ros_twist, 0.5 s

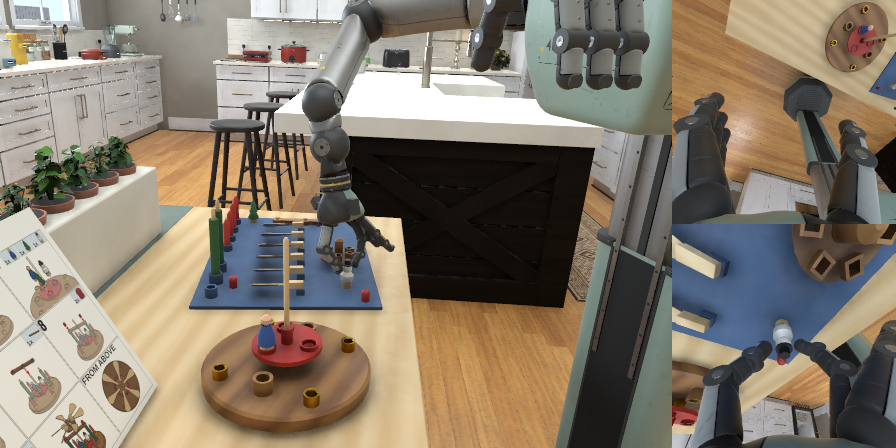R 384 -256 62, -13 18 -97, -92 -38 5, 24, tips 0 -23 144, 23 102 129, 0 19 146, -23 98 133. L 418 300 479, 0 0 -100, 0 -100 0, 126, tips 0 76 145, 23 -74 147, 0 -74 147, -23 -74 147. Base. Camera 683 680 493, -26 -90 -34, -96 27 3

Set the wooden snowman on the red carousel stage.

right_twist: {linear: {x: 0.002, y: 0.002, z: -0.002}, angular: {x: 0.00, y: 0.00, z: 0.00}}
right_gripper: {position: 0.027}
right_thumb: {thumb_x: 0.000, thumb_y: -0.002, thumb_z: 0.002}
right_index: {index_x: 0.000, index_y: 0.001, index_z: -0.003}
right_middle: {middle_x: 0.000, middle_y: 0.005, middle_z: 0.002}
right_ring: {ring_x: 0.000, ring_y: 0.000, ring_z: 0.000}
left_twist: {linear: {x: 0.000, y: 0.000, z: 0.000}, angular: {x: 0.00, y: 0.00, z: 0.00}}
left_gripper: {position: 0.126}
left_thumb: {thumb_x: 0.000, thumb_y: 0.000, thumb_z: 0.000}
left_index: {index_x: 0.000, index_y: 0.000, index_z: 0.000}
left_middle: {middle_x: 0.000, middle_y: 0.000, middle_z: 0.000}
left_ring: {ring_x: 0.000, ring_y: 0.000, ring_z: 0.000}
cmd_vel: {linear: {x: 0.000, y: 0.000}, angular: {z: 0.000}}
